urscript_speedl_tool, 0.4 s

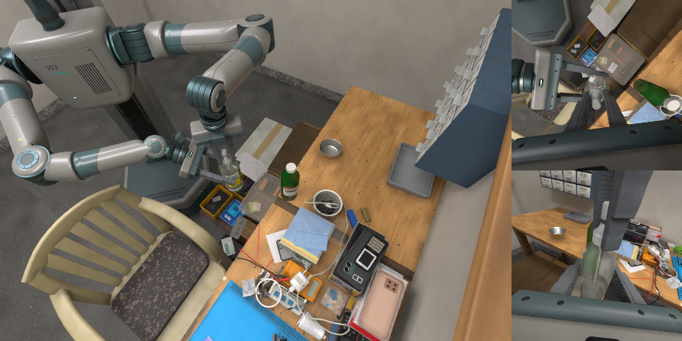R -128 740 437, 89 42 -16, -17 0 -98, 65. L -139 654 438, 0 100 0, 97 0 23, 30. Camera 884, -6 86 51, 100 7 0

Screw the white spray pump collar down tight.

speedl(in_tool([0.000, 0.000, 0.000, -0.01, 0.00, 0.00]), a=5) # right
rq_move(12) # right
speedl(in_tool([0.000, 0.000, 0.000, 0.00, 0.00, 0.00]), a=5) # left
rq_move(213) # left
